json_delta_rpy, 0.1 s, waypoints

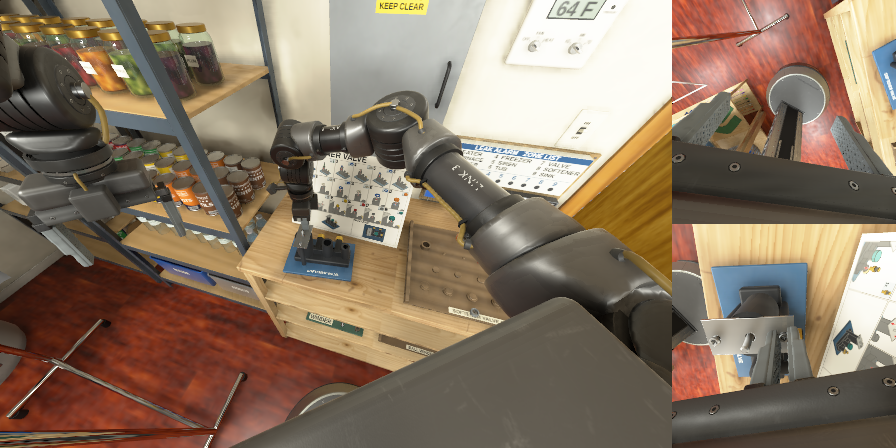R 610 -99 977, 0 0 -100, 95 -30 0, 9. L 436 197 1231, -10 10 -99, 25 -96 -13, 110. Head -20 48. Camera 125 -26 1513, 63 -23 -74, -34 -94 0

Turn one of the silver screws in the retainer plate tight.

{"right": {"position": {"x": 0.1, "y": -0.8, "z": 1.3}, "rotation": {"roll": 0.0, "pitch": 0.0, "yaw": -41.4}, "grip": 0.00}, "left": {"position": {"x": -0.8, "y": -0.4, "z": 1.2}}, "head": {"pan": 0.4, "tilt": 0.1}}
